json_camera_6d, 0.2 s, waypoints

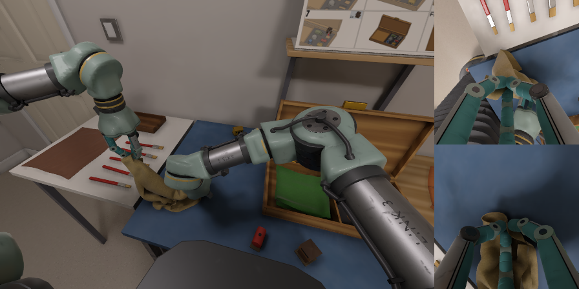R -51 153 606, 10 39 91, -20 91 -37, 5, tips 0 -9 147, 11 5 147, -10 4 146. L -246 27 505, 0 76 65, 9 -64 76, 0, tips 0 6 148, 6 -3 148, -10 -4 147. Base. Head 15 40. Camera 525, 0 -76 -64
{"right": {"position": [-0.051, 0.153, 0.606], "rotation": [0.974, 0.148, -0.171, -0.203, 0.907, -0.369], "gripper": 0.005, "thumb": [0.000, -0.009, 0.147], "index": [0.011, 0.005, 0.147], "middle": [-0.010, 0.004, 0.146]}, "left": {"position": [-0.246, 0.027, 0.505], "rotation": [-0.996, -0.062, 0.069, 0.093, -0.643, 0.760], "gripper": 0.000, "thumb": [0.000, 0.006, 0.148], "index": [0.006, -0.003, 0.148], "middle": [-0.010, -0.004, 0.147]}, "base": [0.000, 0.000, 0.000], "head": [0.261, 0.697]}

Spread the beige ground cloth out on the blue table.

{"right": {"position": [-0.052, 0.156, 0.607], "rotation": [0.974, 0.147, -0.171, -0.203, 0.902, -0.381], "gripper": 0.000, "thumb": [0.000, -0.004, 0.147], "index": [0.006, 0.003, 0.147], "middle": [-0.005, 0.003, 0.146]}, "left": {"position": [-0.246, 0.027, 0.506], "rotation": [-0.996, -0.057, 0.064, 0.085, -0.651, 0.754], "gripper": 0.017, "thumb": [0.000, -0.014, 0.136], "index": [-0.017, 0.010, 0.131], "middle": [0.014, 0.009, 0.131]}, "base": [0.000, 0.000, 0.000], "head": [0.260, 0.697]}
